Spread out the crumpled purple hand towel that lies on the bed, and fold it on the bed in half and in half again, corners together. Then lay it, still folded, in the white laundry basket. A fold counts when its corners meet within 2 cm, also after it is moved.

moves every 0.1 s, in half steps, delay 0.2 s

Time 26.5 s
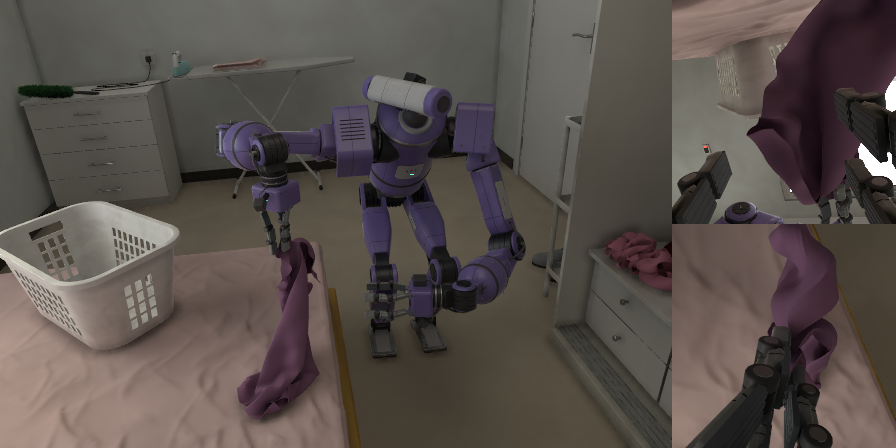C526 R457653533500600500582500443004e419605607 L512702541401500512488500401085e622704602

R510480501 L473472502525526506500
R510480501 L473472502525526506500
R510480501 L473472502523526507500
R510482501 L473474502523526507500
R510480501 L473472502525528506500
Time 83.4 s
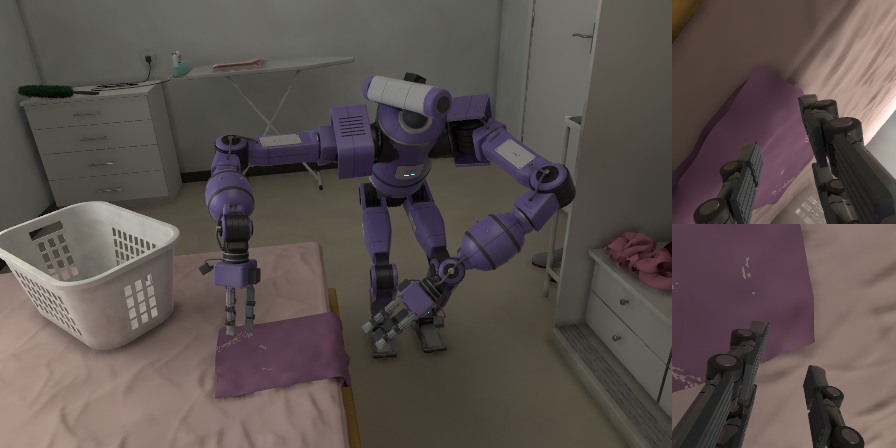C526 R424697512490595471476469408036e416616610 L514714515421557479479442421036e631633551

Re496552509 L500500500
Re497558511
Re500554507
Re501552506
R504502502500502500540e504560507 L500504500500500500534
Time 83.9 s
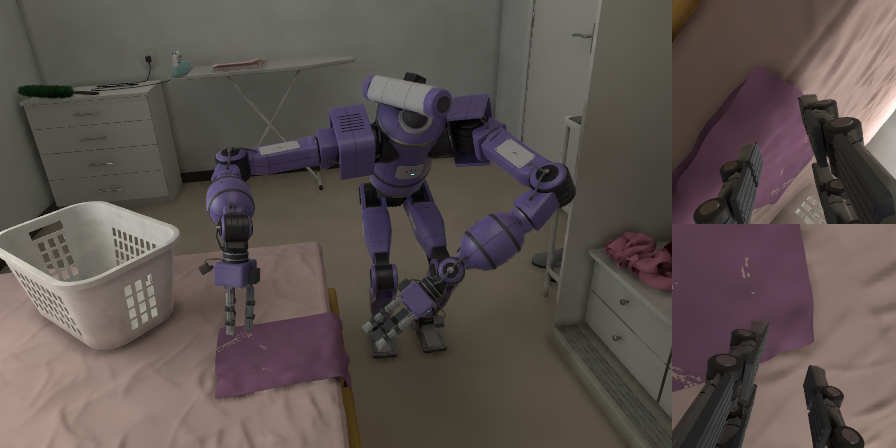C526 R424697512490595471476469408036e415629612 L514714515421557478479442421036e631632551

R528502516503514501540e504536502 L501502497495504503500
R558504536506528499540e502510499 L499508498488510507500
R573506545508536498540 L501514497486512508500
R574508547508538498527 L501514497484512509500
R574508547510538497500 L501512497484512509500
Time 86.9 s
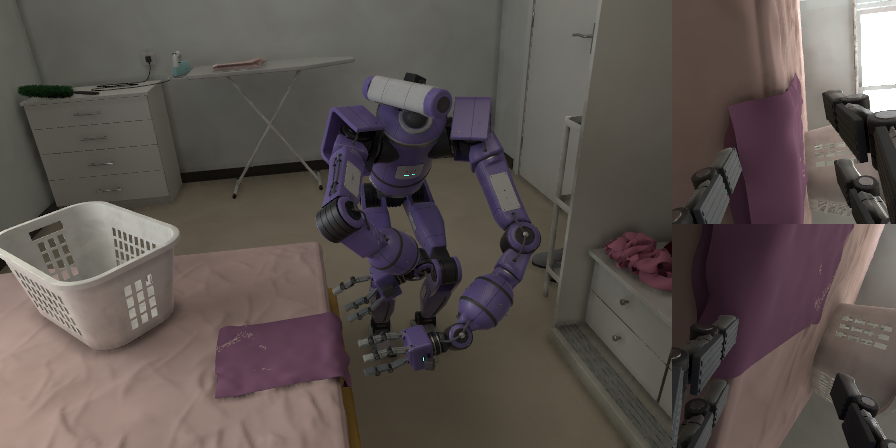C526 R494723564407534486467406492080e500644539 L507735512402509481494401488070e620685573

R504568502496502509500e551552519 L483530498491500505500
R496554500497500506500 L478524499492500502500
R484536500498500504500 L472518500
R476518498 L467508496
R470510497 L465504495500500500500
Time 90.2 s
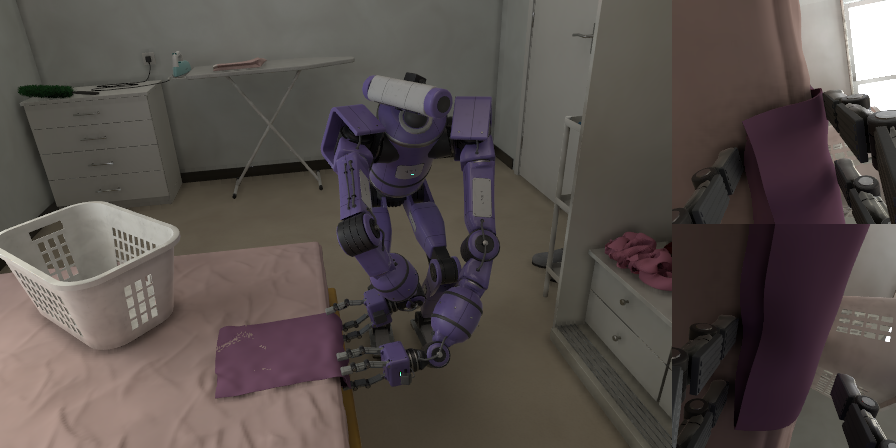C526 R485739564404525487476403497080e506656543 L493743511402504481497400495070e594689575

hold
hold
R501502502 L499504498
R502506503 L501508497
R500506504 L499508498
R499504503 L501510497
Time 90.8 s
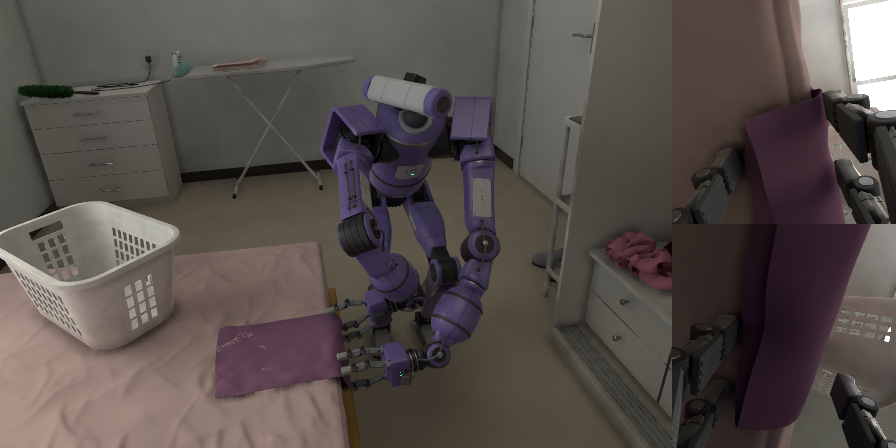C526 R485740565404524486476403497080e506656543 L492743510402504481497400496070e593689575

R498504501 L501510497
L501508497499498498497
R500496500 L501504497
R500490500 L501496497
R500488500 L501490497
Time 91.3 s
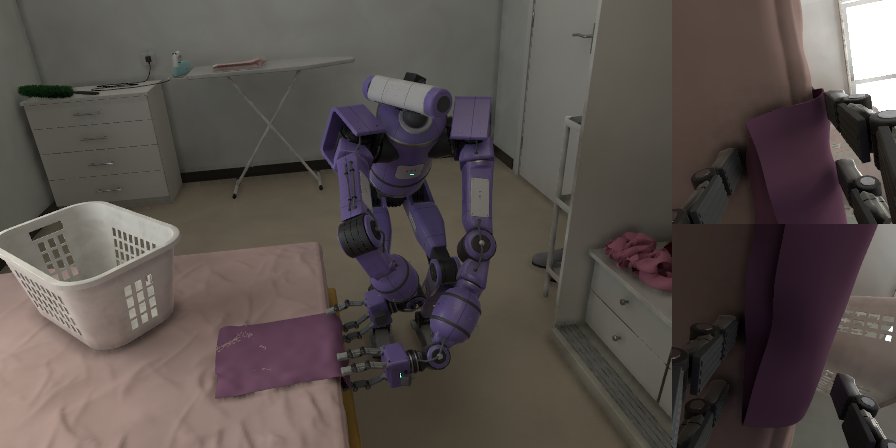C526 R485740565404524486476403497080e506657544 L492743510402503481498400496072e592689575

R502488499 L501484497
R504488500 L505484501
R507488500 L513486502
R508488502 L515490503
R510488501 L514490501
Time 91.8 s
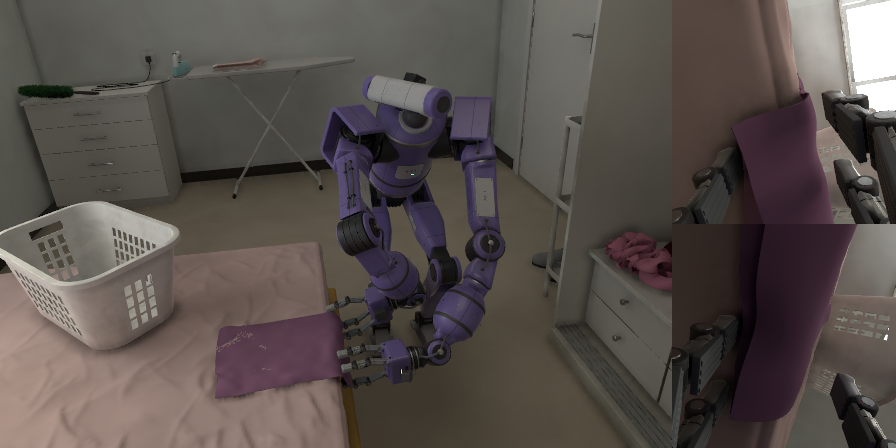C526 R486737565404524486476403497080e505654543 L494740510402504480497400496069e599688574

R509488499 L514488501
R509488499 L514488501
R507488500 L514488501
R507488500 L511490503
L507494500
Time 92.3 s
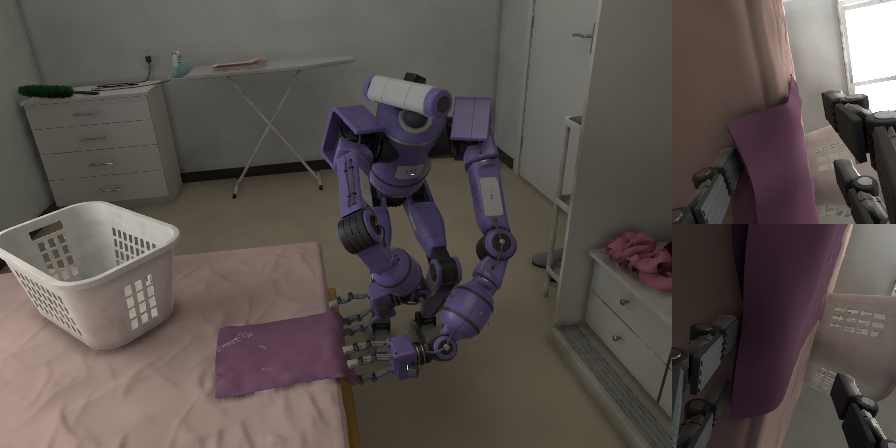C526 R488734565404524486476403497080e506652542 L498737511402504481497400496069e606688574

hold
hold
hold
R503494501 L503492501
R503488501 L507484500
R503486501 L510482501
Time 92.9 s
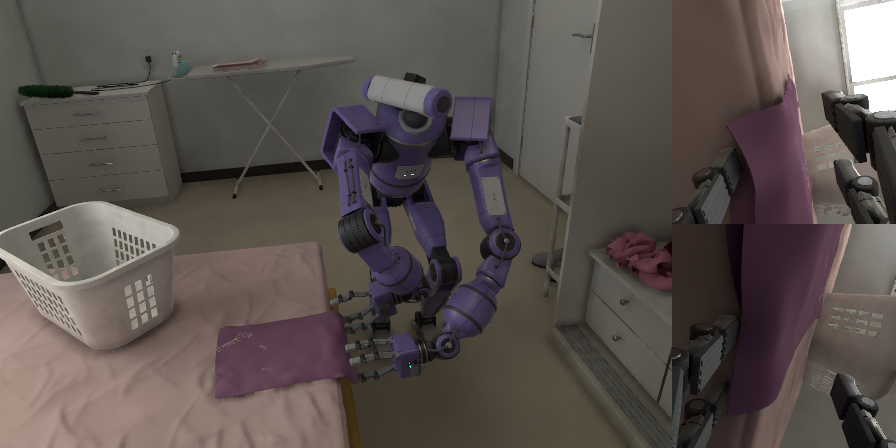C526 R489733565404524486476403497080e506652542 L499736511402504481497400496069e609688573

R502486499 L507484505
R502488496 L504486507
R501490495 L502486508
R500490493 L500488512
R499490491 L500490512
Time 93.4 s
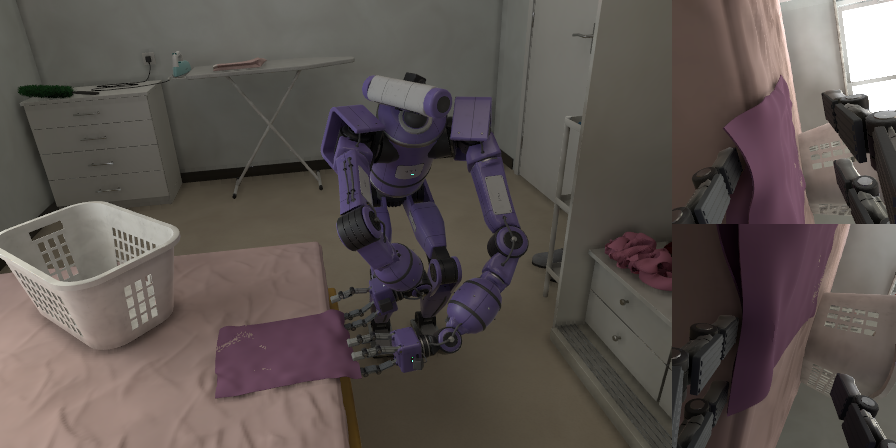C526 R490729565404524486476403497080e506649541 L500732512402504480497400496069e615686573

R499492491 L500490512
R500494493 L498490508
R498494501 L497494499
R497496506 L498496492
R496498509 L494496490
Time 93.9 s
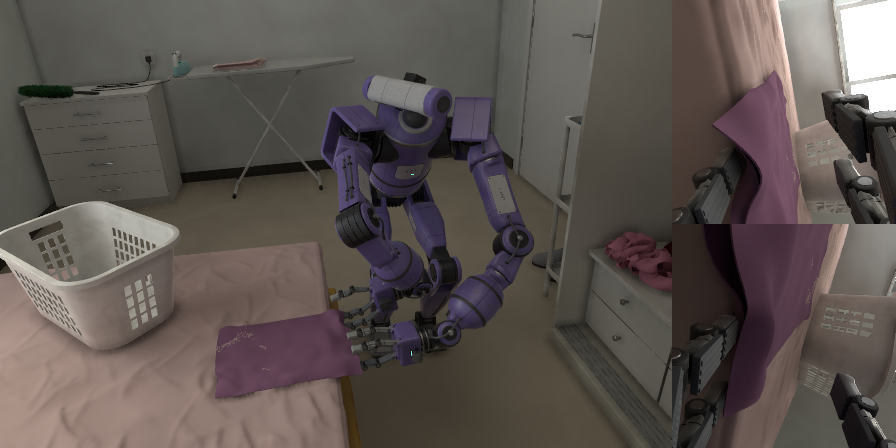C526 R490727563404524486476403497080e505647540 L500729514402504480497400496069e617686574

R496498509 L493498488
R494498510 L495500487
R494500510e504500500 L496500489
R497500506 L498498492
hold
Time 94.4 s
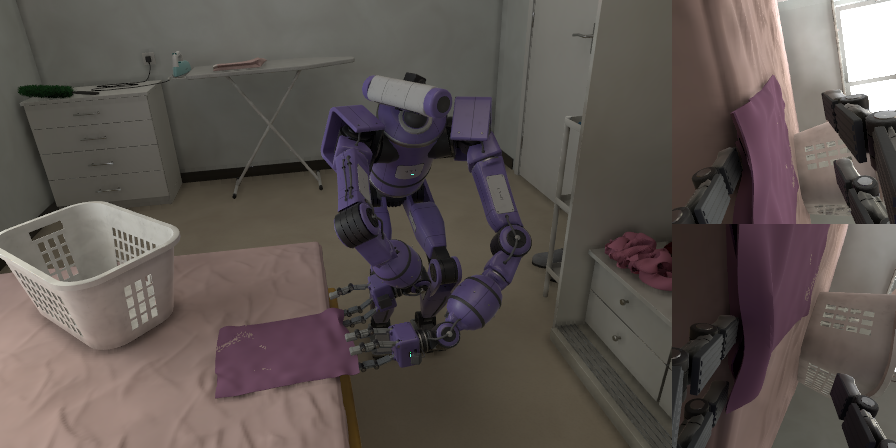C526 R488726566404524486476403497080e505647540 L499728511402504481497400496069e614685572

hold
hold
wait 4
R497506499500500500480 L498506501500500500483
R496514500500500500460 L498512501500500500466
R496518500 L497514499
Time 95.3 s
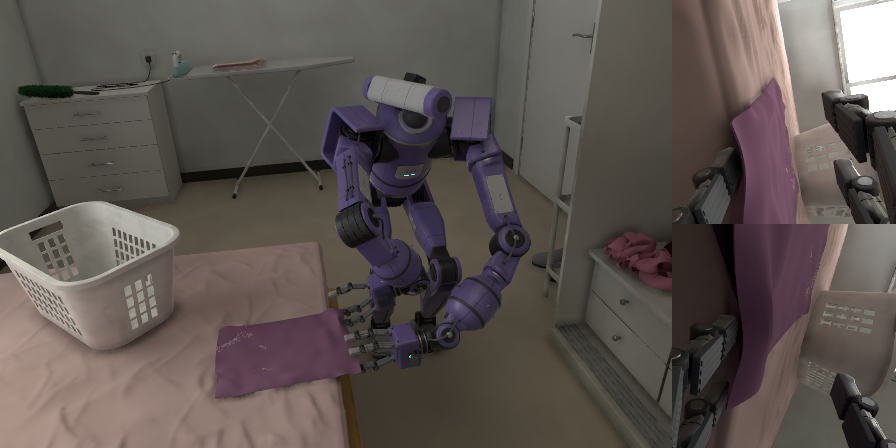C526 R488727566404524486476403497080e505647540 L498728511402504481497400496069e614685572

R496516500500500500460 L496512500500500500460
R496516500500500500460 L496514500500500500460
R496516500500500500460 L497514499500500500460
R497516499500500500460 L497514499500500500475
R492512498501500502471 L496512500
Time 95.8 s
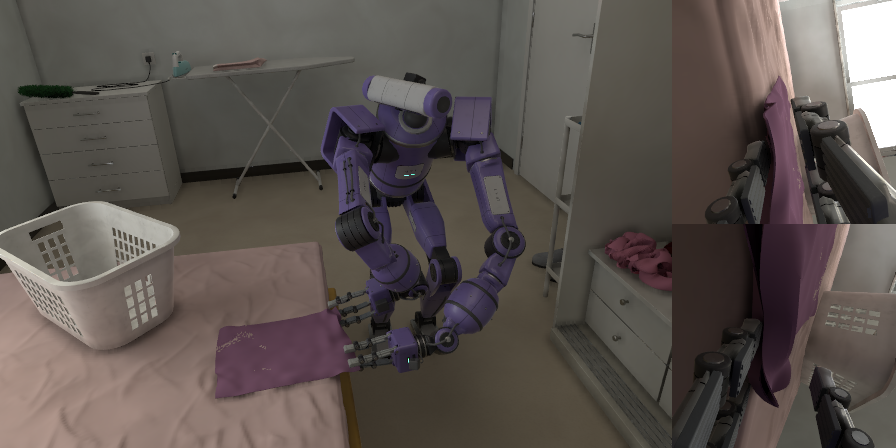C526 R487732566404525487475403497029e505651541 L498732510402504481497400496008e610687573

R490506499
hold
R491498501501498502500
hold
hold
hold
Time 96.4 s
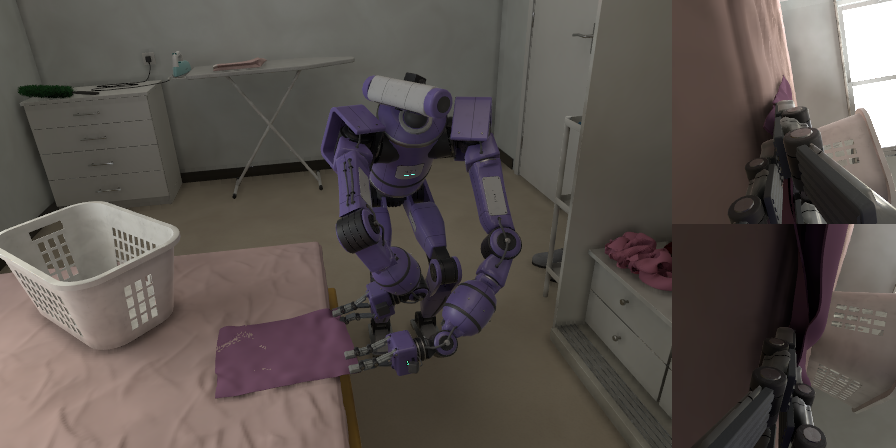C526 R487734566404525487475403497000e505652542 L497734510402504481497400496003e609687573

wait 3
R495478496 L498480497
R498458492501498502500 L494458494
R496456489502496492500 L490452492501498495500
R490462487504496484500 L487460494502496487500
R482468485505496476500 L486466492503494482500
R478470485505494474500e444424491 L485468490502494480500
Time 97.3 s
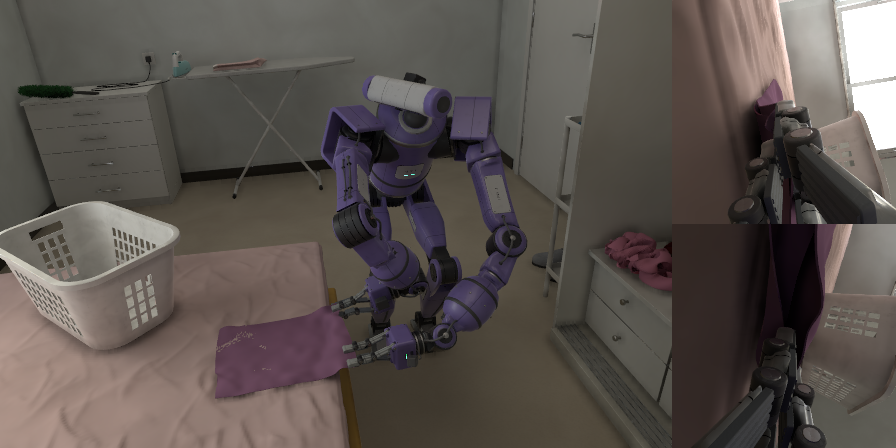C526 R486726564405529486471404495000e500642539 L496726509402507479494400495003e614683570

R476472486507494473500e439422499 L485470490501494478500
R476472486507496473500 L485472490503492477500
R476472486504496472500 L482470490503492477500
R476474486504494472500 L482472490503494477500
R476472486506494471500e392430542 L485470490503494477500
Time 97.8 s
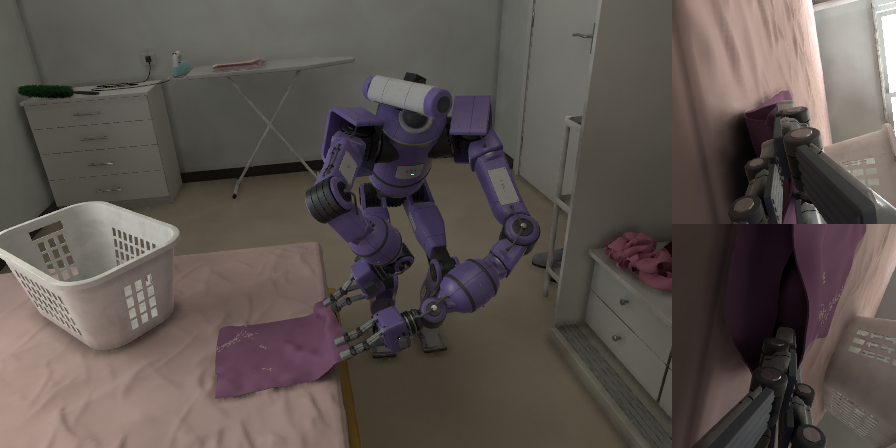C526 R480718560417553484448415488000e481621540 L492718506407526473475403492003e617668560

R475470485506494471500e374440562 L487468489504492479500
R472468484507494473500e367452582 L485464490504492479500
R468464481505492474500e368460603 L482462490504492479500
R462458478507488477500e372468621 L482456490507490484500
R459454478508482482500e381482637 L485454490509488488500e465414479
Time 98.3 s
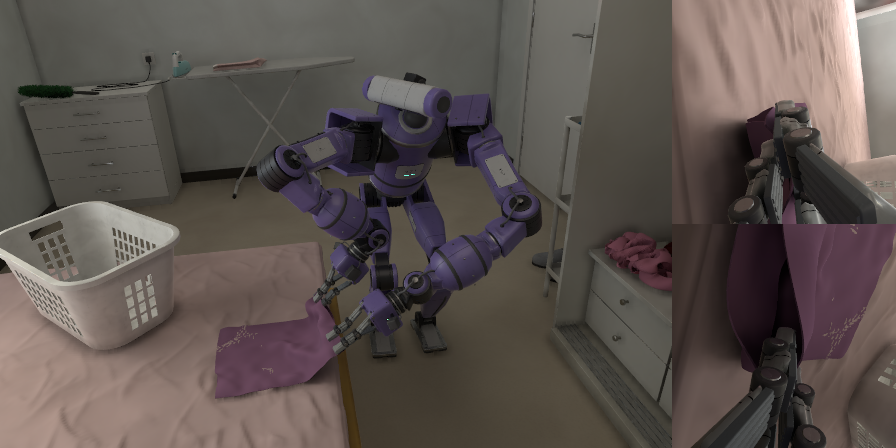C526 R473710556435575483428433480000e448606559 L487709504416544468458410487003e610644548

R455450475509480483500e392490649 L485450490510486489500
R451448475509480483500 L483448491510486489500
R448444475509480483500 L482442490510486489500
R450444474507480484500e456502630 L483444491511486491500
R450446474509480483500 L483446491511486491500
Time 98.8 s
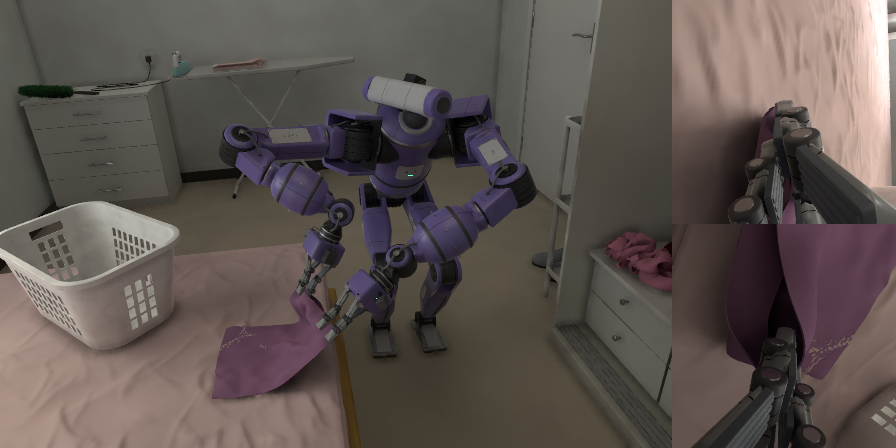C526 R462696549454587481422450462000e422603598 L483695501426555463451417474003e600620544

R450446474509480483500 L485446490510486489500
R453446472509480483500 L485446490510486489500
R454446473509480483500 L486444492510484489500e438406529
R457446467506478487500e498506529 L489444490509484492500e453428527
R462446462504478491500e497510515 L492446491510482494500e473450521
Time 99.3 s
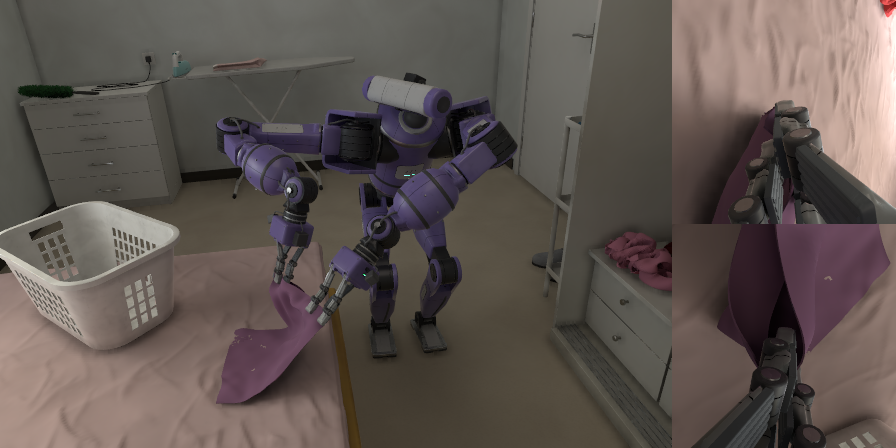C526 R448681542472594482424467445000e417605621 L479681498436565459449424459003e585594549

R468446456499476498500 L496446489511480498500e493472511
R470446453495474503500 L498446489510478501500e505490501
R473446451496474505500 L503446489510476501500e509494499
R475446450496474505500 L504446491510476501500e511498498
R475446450494474506500 L503448489510476501500e509500499
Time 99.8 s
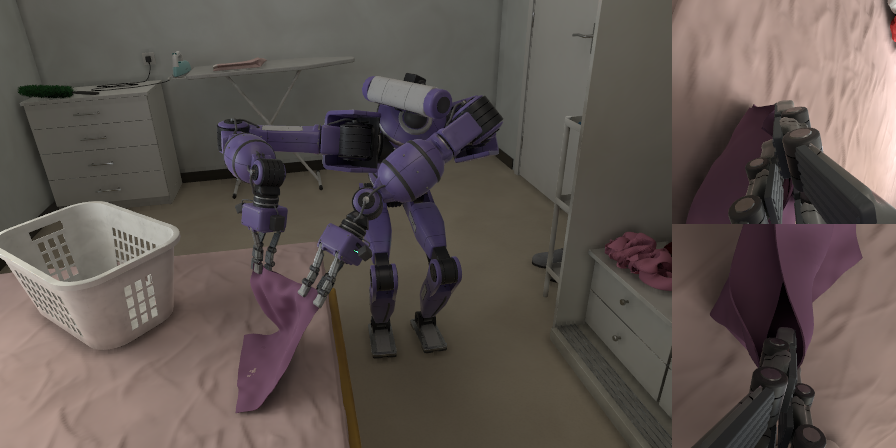C526 R439666531482596478436471428000e417606621 L477665495446571454456430443002e582587552

R476446447493474504500 L505448488508476502500e506502499
R476446447493474504500e504486479 L503446489508478502500e500502500
R477446449494474506500 L503450489508478502500e493502500
R480452449494474506500 L505454488507476500500e494504501
R484460445493474504500 L506462490507476500500e490510499
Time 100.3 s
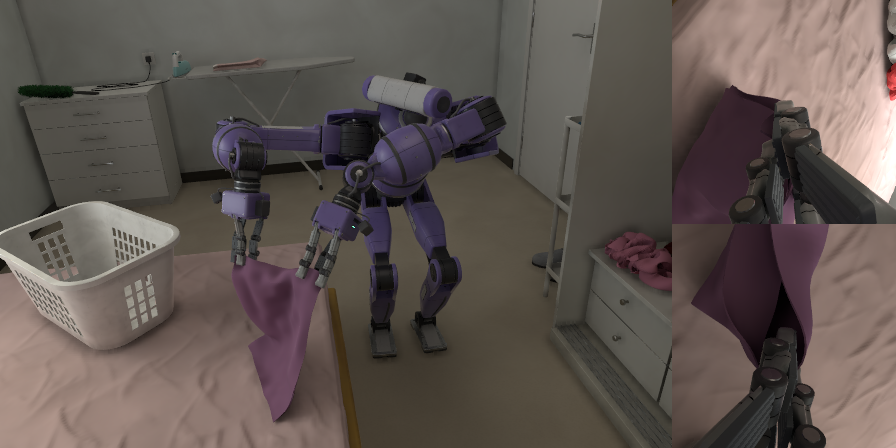C526 R432651517485594469457465417000e418603615 L479651493456575450471436429002e583587552

R492470442490472503500 L507470489506476499500e485506502
R498478441488472503500 L509478488506476499500e480500505
R500484440485474502500 L507482489503476498500
R501488439485474502500 L508486490503478498500
R501488439485472502500 L510488489503478498500e478500506
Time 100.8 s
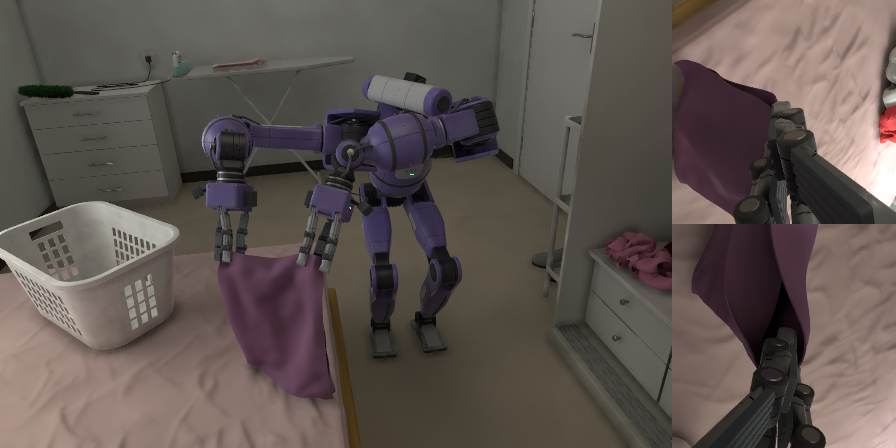C526 R429642501492591458480458412000e420601608 L481642489468578446488441420000e578588552

R504488440485472502500 L512488488503476498500e481510504
R504490440485474502500 L508490490503476498500e475510505
R502490443488476503500 L508490490503478498500e472504507
R502494464492484502500 L506494494e482496506
L503498498499496498500e493494504
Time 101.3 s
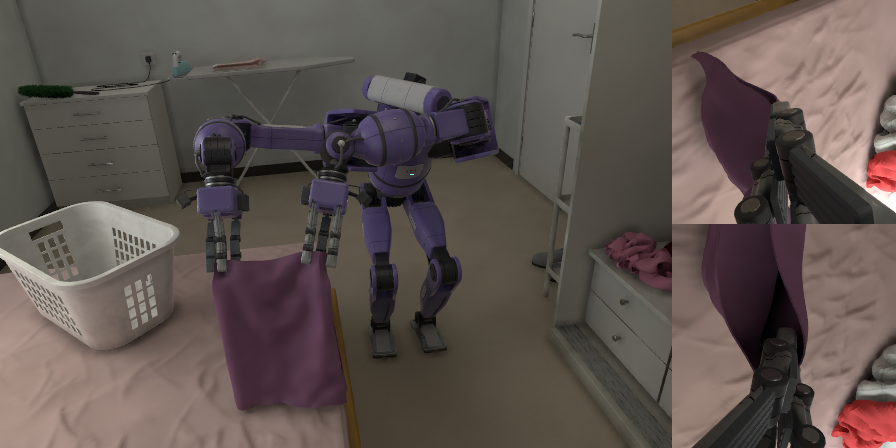C526 R430639484502584446503446416000e422599600 L483639487481581444505444417000e572589554

Le496500500
hold
hold
hold
hold
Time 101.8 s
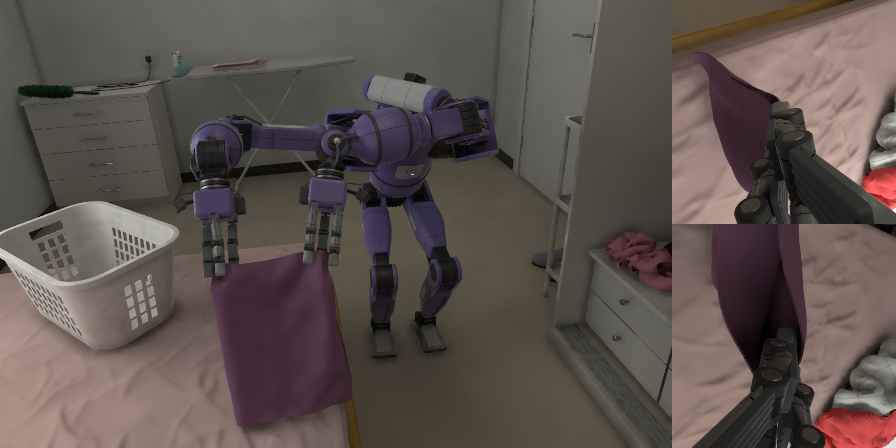C526 R430639481504583444508444417000e422599599 L484639486484581443508444418000e571588554

hold
hold
hold
hold
hold
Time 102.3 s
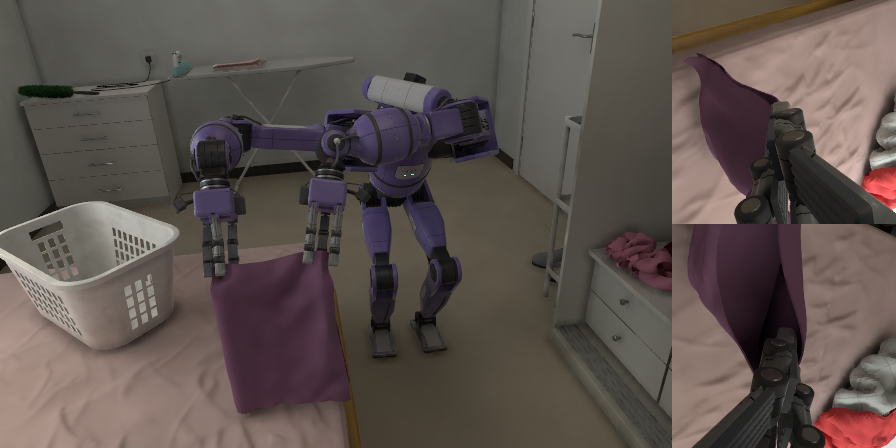C526 R430639481504583444508444417000e422599599 L484639486484581443508444418000e571588554

hold
hold
hold
hold
hold
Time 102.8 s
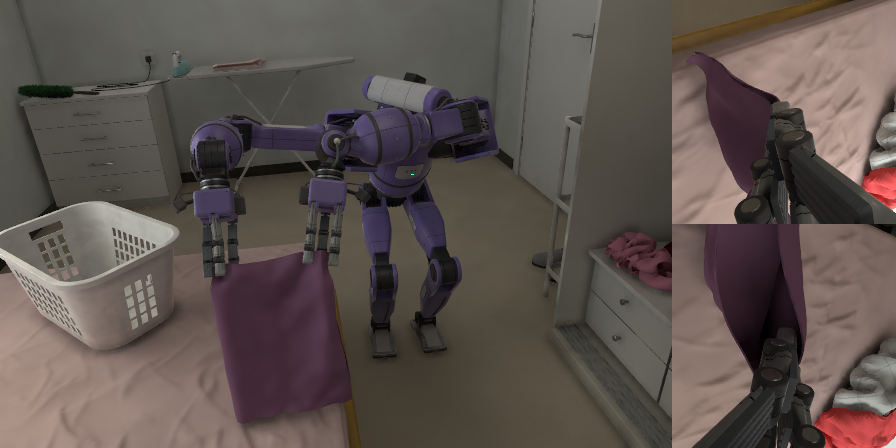C526 R430639481504583444508444417000e422599599 L484639486484581443508444418000e571588554

hold
hold
hold
hold
hold
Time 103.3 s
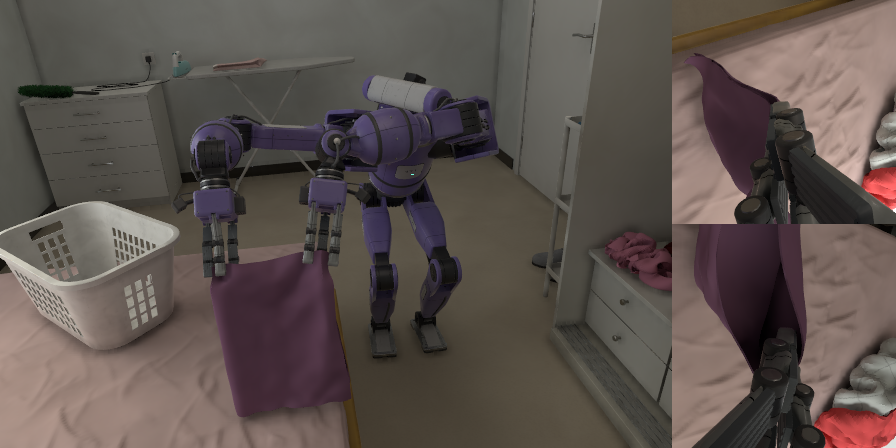C526 R430639481504583444508444417000e422599599 L484639486484581443508444418000e571588554

hold
hold
hold
hold
hold
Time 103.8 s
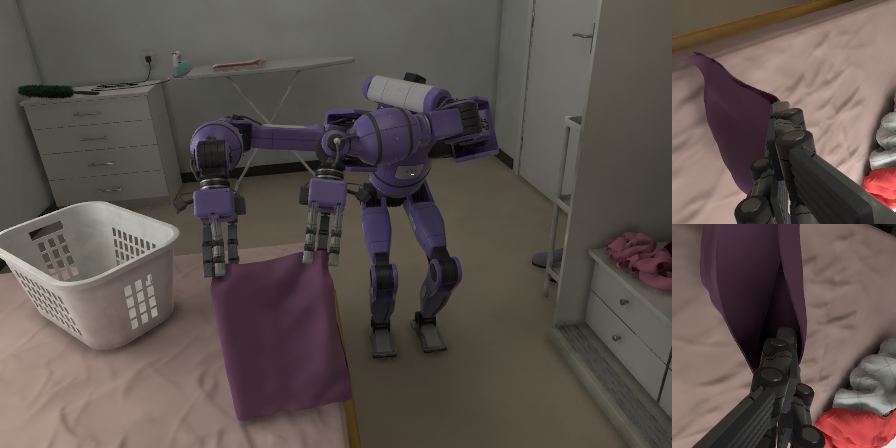C526 R430639481504583444508444417000e422599599 L484639486484581443508444418000e571588554

Le501506497
Le505530488
Re500498500 L500500500e503544485
Le501550486
Le500550488
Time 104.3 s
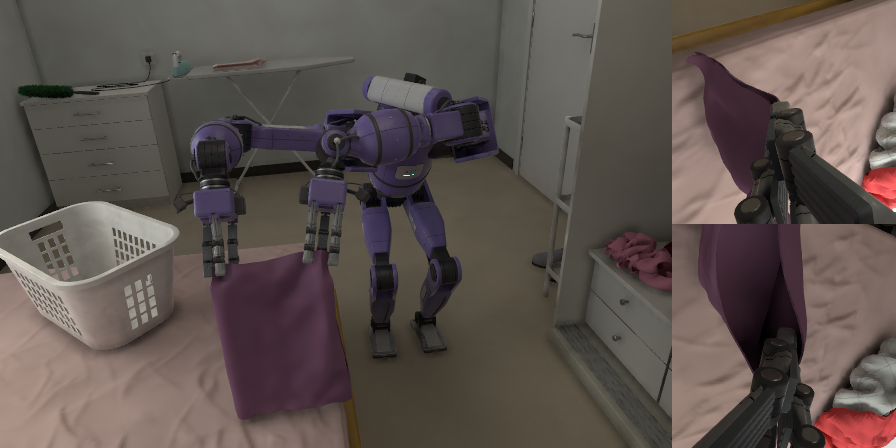C526 R430639481504583444508444417000e422599599 L484638486484581443508444418000e572594552

Le497552490
Le491548493
R501508509 L500510507500500500500e499548494
R500530528502500499500 L500532528e508542490
R499548547 L500550544503500501500
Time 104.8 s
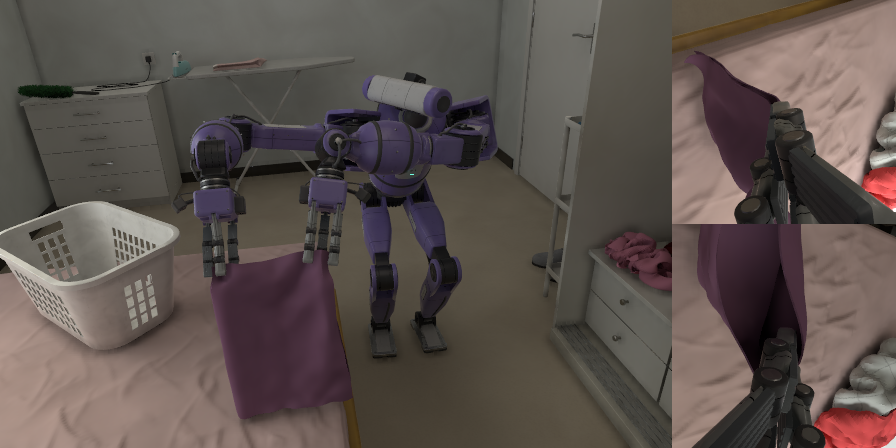C526 R431639482504583444508444417000e422599600 L484638486484581444508444418000e571607550

R501554553502498499500 L500554551
R501554553 L501554553
R500556551503500501500 L501556553502500499500
R501556553 L500556551504500500500
R501554553503500498500 L500554551
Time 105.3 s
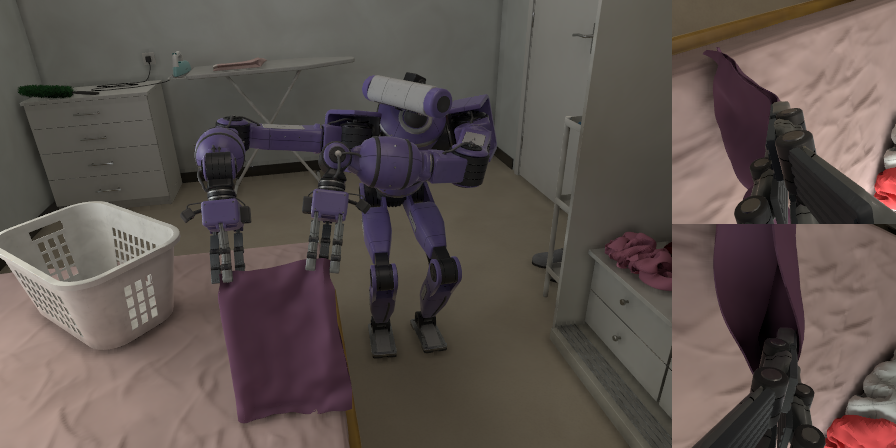C526 R430652494505584445508445417000e418602613 L484652499484581444508445417000e576617548

R500552551503500498500 L501554553
R499552554504498500500 L498554552504500500500e503526501
R497552555504498500500 L496554553
R496552556504500500500 L496550556504500500500
R496550556505500501500 L496552556506500499500
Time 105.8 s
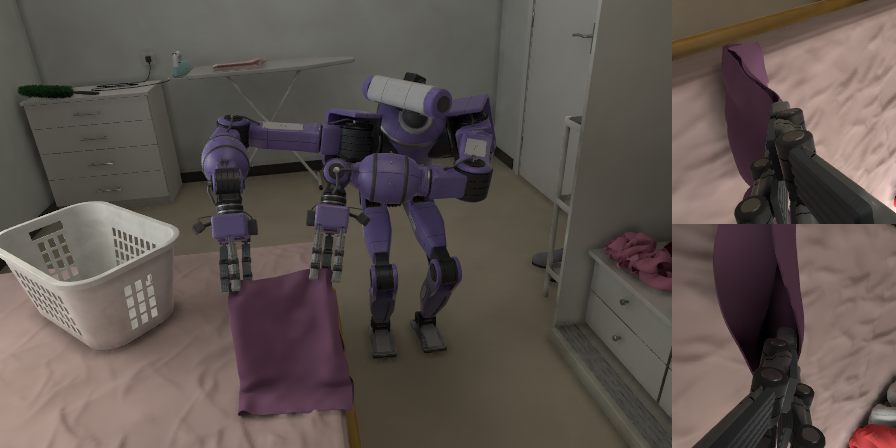C526 R430667508505585448508448415000e417604625 L484666513484583447508447415000e578626548

R496550556 L495550554
R495550554504500500500 L494550557504500500500
R495550554506500499500 L496550556505500501500
R496550556e503508533 L496550553505500501500
R496550556504498500500 L496552556506500499500e489528509
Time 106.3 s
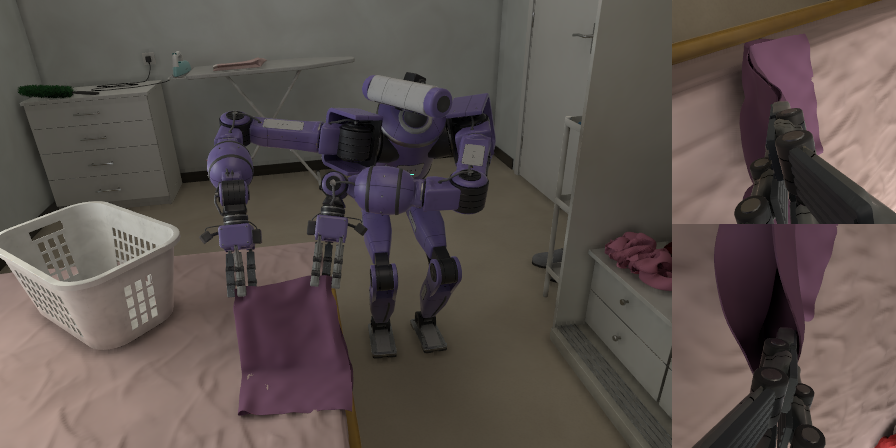C526 R429681524504587451508451413000e417603635 L482680528484585450508451413000e576635549

R496550556505500501500 L494550557506500499500e489526509
R496550556505500501500 L493550555506502503500
R496550556505500501500e506480515 L495550554506502503500
R496550556504500500500e507464505 L494550557508502502500
R494550557506500499500e509458495 L494550557508500502500
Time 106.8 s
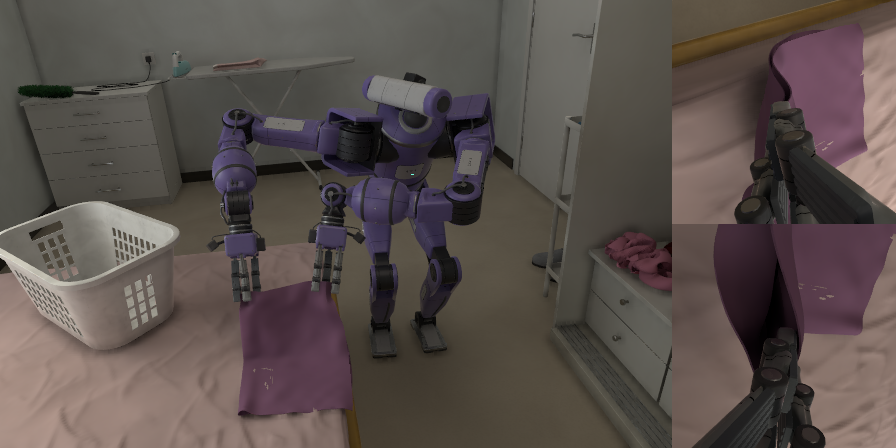C526 R428694539504589455508455411000e418603643 L481694543482587455508455411000e574644552

R496550556507500500500e508460486 L496550556508500502500
R496550556505500501500e507462480 L494550557508502502500
R494548557504500500500e505474485 L494548557506502503500
R495548559504500500500e503486489 L495548559509500504500
R497548558504500500500e501488486 L495546559509500504500
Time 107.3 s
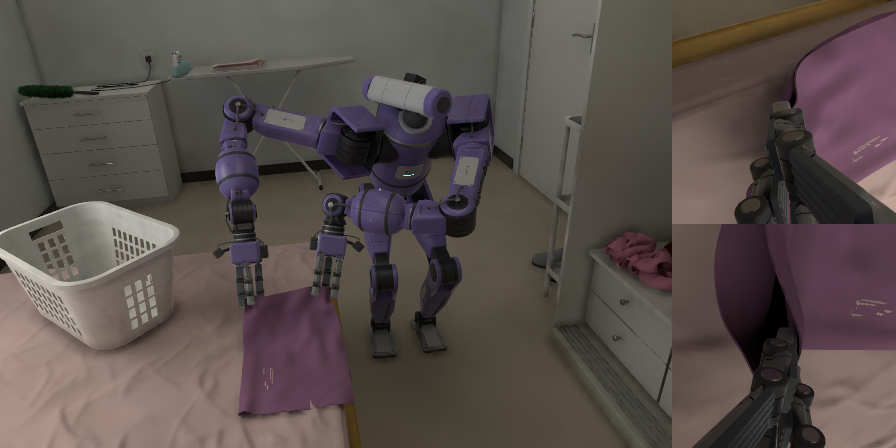C526 R426708554503591459508459409000e420593640 L479708559480590461509462408000e571654556

R497546558505498501500e500492484 L495546559506502503500
R493546560e499502494 L494546561505502501500
R494544561503500501500 L494544561505500501500
R494540561 L496542560
R496532553 L496534553
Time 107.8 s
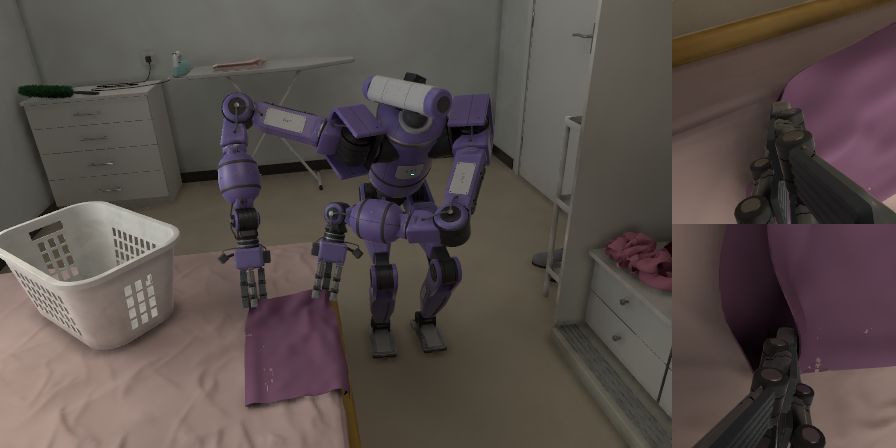C526 R425721571503593462509462408000e420593639 L477721575477591467509468406000e568664562

R498518529 L498518529
hold
L500500500502502499500
hold
hold
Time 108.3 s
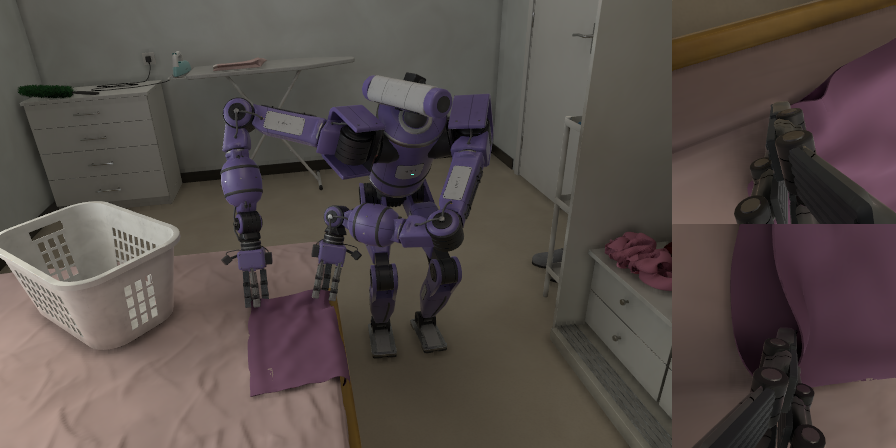C526 R424727579503593462509462408000e420596644 L477726584477592467509469406000e566668566

hold
hold
hold
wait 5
R500478465 L502480464497500499500
R501456430497500499500 L502458427e515462470
